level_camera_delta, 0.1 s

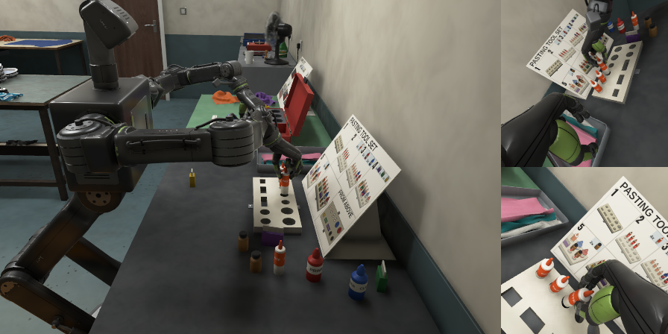R 121 516 1000, -2 100 0, 97 2 26, 18, tips 16 32 124, 24 65 125, 6 65 125, -10 43 56, -22 42 51. L 10 446 1239, 1 100 0, -79 1 61, 43, tips 15 -17 124, 23 -76 126, 7 -76 126, -10 -40 66, -21 -39 60. Base. Camera 620, 1 44 90, 100 -2 0

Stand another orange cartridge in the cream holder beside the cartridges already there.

R501504499500500500485t501511497i499494498m500495498r500500500l500500500 L500500500500500500501t500500500m500500500r500500500l500500500 B500500500
